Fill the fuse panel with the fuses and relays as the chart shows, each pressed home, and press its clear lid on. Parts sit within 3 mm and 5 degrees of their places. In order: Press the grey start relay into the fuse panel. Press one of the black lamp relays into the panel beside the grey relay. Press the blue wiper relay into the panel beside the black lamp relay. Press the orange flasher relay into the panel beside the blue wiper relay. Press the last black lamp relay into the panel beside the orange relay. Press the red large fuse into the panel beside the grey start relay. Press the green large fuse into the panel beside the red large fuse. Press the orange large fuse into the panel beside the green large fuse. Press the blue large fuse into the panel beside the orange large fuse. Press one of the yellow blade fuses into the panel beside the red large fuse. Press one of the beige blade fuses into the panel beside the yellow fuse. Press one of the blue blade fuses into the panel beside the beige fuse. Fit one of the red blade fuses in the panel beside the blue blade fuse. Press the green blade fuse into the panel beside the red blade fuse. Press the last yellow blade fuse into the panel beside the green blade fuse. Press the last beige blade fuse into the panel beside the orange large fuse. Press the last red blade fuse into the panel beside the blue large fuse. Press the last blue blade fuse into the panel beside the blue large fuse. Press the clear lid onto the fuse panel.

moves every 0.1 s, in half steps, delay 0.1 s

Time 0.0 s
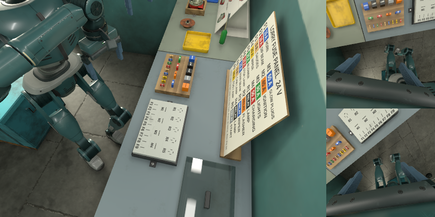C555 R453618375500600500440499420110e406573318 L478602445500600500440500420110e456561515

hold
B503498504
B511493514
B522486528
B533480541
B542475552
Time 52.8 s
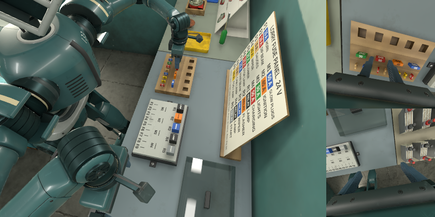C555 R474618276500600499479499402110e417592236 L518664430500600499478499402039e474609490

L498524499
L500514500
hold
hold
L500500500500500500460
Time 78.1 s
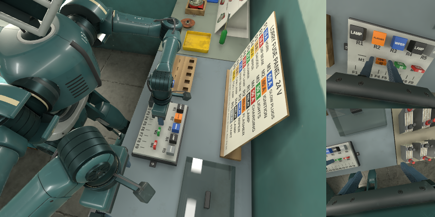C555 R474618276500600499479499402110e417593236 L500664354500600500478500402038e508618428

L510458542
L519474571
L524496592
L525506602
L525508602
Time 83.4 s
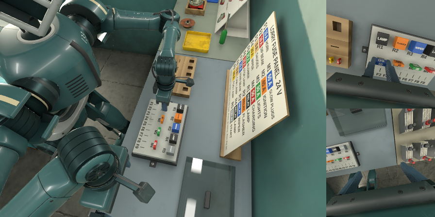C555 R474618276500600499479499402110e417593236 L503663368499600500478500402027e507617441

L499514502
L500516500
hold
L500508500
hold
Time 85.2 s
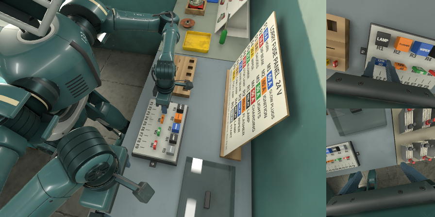C555 R474618275500600499479499402110e417593236 L503667368499600500478500402034e506619441

hold
L500496500
L500484500
L501470504498498499475
L499460525
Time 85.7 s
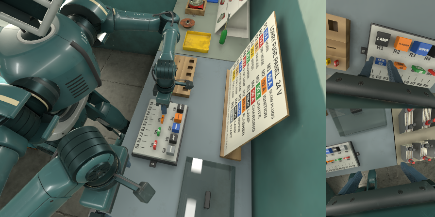C555 R474618276500600499479499402110e417593236 L503665368499600500478500402038e506618441

L499462551500500500500
L498480576
L497504597
L495514607
L496516605
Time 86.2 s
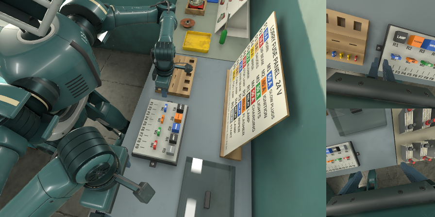C555 R474618275500600499479499402110e417593236 L502659383500600499478499402013e502615457

L496518600
L496520588
L497524561
L500526530
L498520510
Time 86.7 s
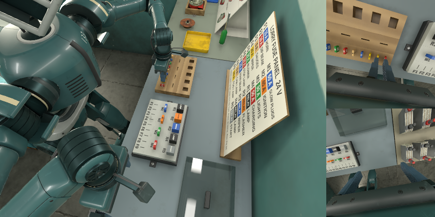C555 R474618276500600499479499402110e417593236 L501664407500600499478499402013e486614480

L499508502
hold
hold
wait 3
L500508500e501496498
L500514500
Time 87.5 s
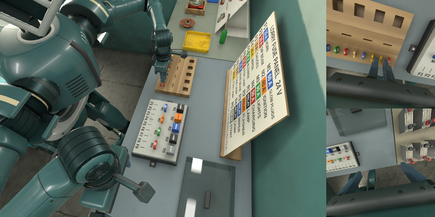C555 R474618276500600499479499402110e417593236 L501666408500600500478499402013e485614481

L500518500
L500518500
L500510500
hold
L500500500
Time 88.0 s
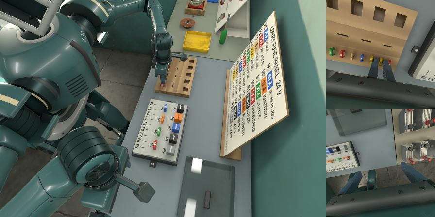C555 R474618276500600499479499402110e417592236 L501670408500600500478499402013e484615481

L500500500500500500486
hold
hold
hold
L500492500
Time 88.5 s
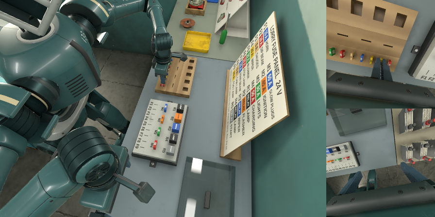C555 R474618276500600499479499402110e417592236 L501670408500600500478499402004e484615481

L500478500
L498460493
L495448479
L490454452
L482478421
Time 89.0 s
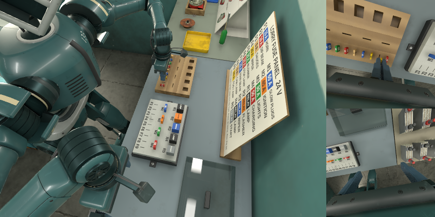C555 R474618276500600499479499402110e417592236 L500662406500600499478499402004e486613479

L475494399
L472500394e565510392
L474502395
L472502394
L472502394
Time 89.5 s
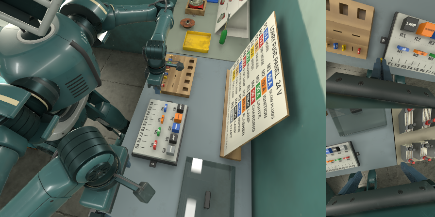C555 R474618276500600499479499402110e417593236 L495660381499600500478500402004e503615454

L472502394
L473502397
L473502397
L473500397
L473500397
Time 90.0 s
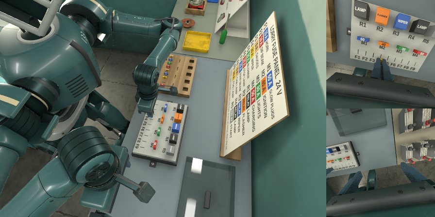C555 R474618276500600499479499402110e417593236 L488660353499600501478500402004e508617423

L475502399
L477504405
L480510425
L488520455
L496522482
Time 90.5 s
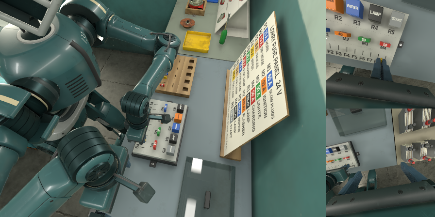C555 R474618275500600499479499402110e417593236 L482661328499600501478501402004e504616398

L500512494
hold
L500500500
hold
hold
hold
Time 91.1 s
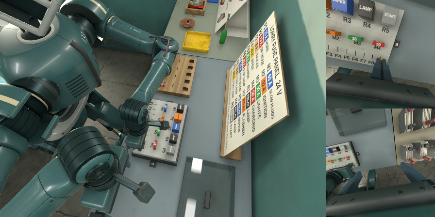C555 R474618276500600499479499402110e417593236 L482664326499600500478500402004e503617396

hold
L500504500
L500508500
L500510500
L499512502
L499516502
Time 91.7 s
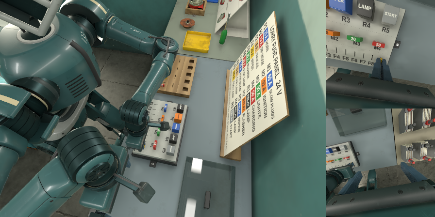C555 R474618276500600499479499402110e417593236 L482666326500600500478500402004e503617396

L500522500
L500530500
L500534500
L500534500
hold
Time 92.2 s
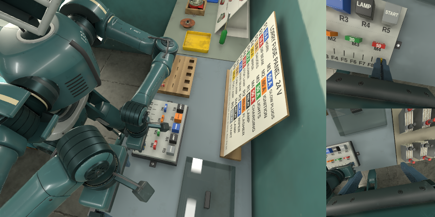C555 R473618276500600499479499402110e417592236 L482668326500600500478500402004e503618396

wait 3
L500514500
L500502500502500501510
L500498500
hold
hold
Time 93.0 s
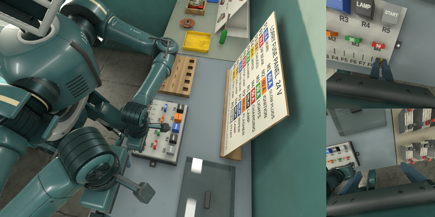C555 R474618275500600499479499402110e417593236 L482668326499600501478501402012e503618396

L500496500
L500484500
L500470506
L507464532e513494530
L516466561e521496559
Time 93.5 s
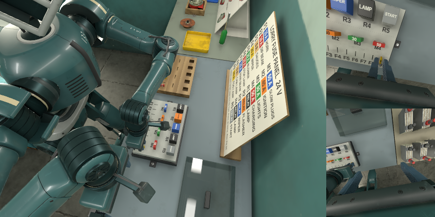C555 R474618276500600499479499402110e417593236 L482664326499600500478500402014e503616396

L524482587
L528496599
L528504606500500500500
L527504608
L526506609
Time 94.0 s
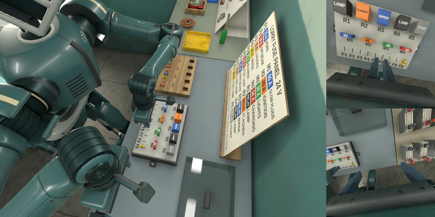C555 R474618276500600499479499402110e417592236 L487660348500600500478500402014e508616419

L527506608
L527504608
L529504608
L529504608
L527504608
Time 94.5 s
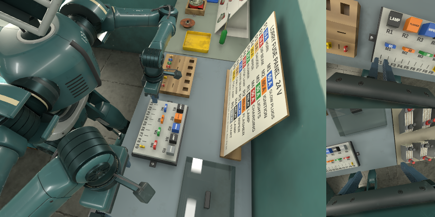C555 R474618276500600499479499402110e417592236 L494661377500600499478499402014e504616451

L527504608
L527506608
L527504608
L528504606
L527506603
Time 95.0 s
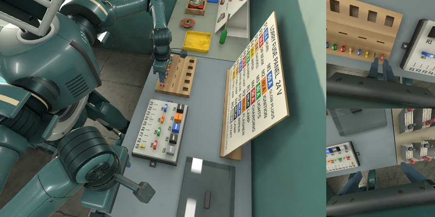C555 R474618276500600499479499402110e417592236 L500662406500600499478499402014e486612479

L524510592
L516518563
L509524533
L504518512
L501508503502500501500
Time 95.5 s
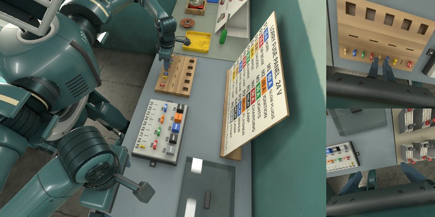C555 R474618276500600499479499402110e417592236 L505665426500600499478499402014e470608492

L500500500
hold
hold
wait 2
L498508499
L498516499
